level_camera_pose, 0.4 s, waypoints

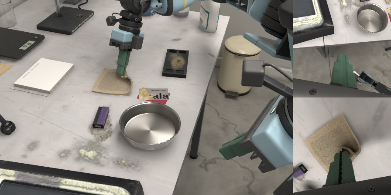R -74 538 804, -21 92 -34, 48 40 78, 2. L 129 360 323, -45 82 34, 60 0 80, 0. Camera 567, 0 63 78, 100 -1 0
R482634451479592466548540578002 L532590331455582534560500580000

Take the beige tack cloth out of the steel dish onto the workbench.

R482636451479592466548540578000
